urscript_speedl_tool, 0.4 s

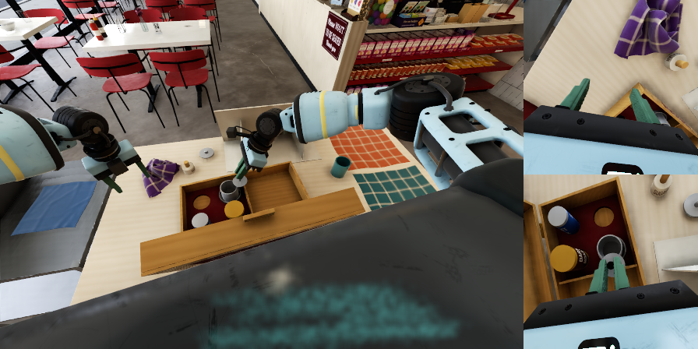R -74 492 396, -49 86 -13, -24 1 97, 12. L -393 467 346, -1 100 1, 73 0 68, 73. Base. Head -17 52. Camera 621, 0 78 62, 100 0 0

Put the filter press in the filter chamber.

speedl(in_tool([0.072, -0.005, 0.052, 0.00, 0.00, 0.00]), a=5) # right
rq_move(254) # right
speedl(in_tool([0.000, 0.000, 0.000, 0.00, 0.00, 0.00]), a=5) # left
rq_move(86) # left
set_base([0.000, 0.000, 0.000])
set_head([0.00, 0.00])
